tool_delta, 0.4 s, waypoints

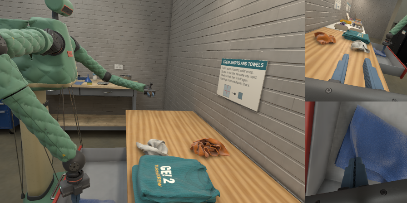R -294 650 670, -1 100 0, 77 0 64, 1. L 10 357 1645, 17 7 -98, -98 0 -17, 30. Base. Camera 1387, 2 24 97, 100 -7 0

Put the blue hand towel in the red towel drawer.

R494466516500500500499 L500500500 B500500500
